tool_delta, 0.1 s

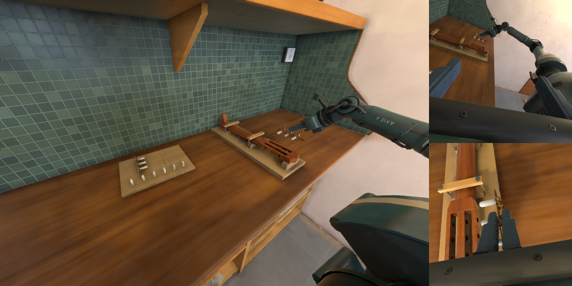R 356 290 585, -44 66 61, 81 -1 59, 7. L -287 47 124, 88 13 46, 47 -19 -86, 110. Base. Head -26 32. Camera 428, 0 53 85, 100 0 0

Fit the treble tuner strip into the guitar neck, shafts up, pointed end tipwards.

R490509502500500500493 L500500500
